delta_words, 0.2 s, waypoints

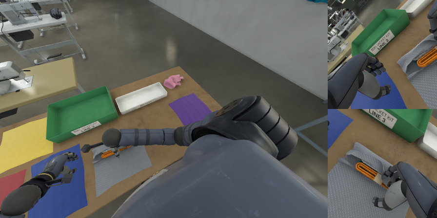R -262 639 149, 3 91 -40, -46 37 81, 34, tips 15 13 124, 15 80 125, 6 44 74, -10 40 66, -21 39 60. L -444 602 77, -3 100 8, 34 9 -94, 36, tips 15 -21 124, 21 -72 125, 4 -72 125, -12 -73 121, -27 -75 109. Base. Head -40 56. Camera 699, 0 83 56, 100 0 0

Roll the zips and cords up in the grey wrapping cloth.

R left 11 near 6 tipaway 0 close 1t500500500i500500500m500500500r500500500l500500500 L right 0 close 1t500500500i500500500m500499500r500500500l500500500
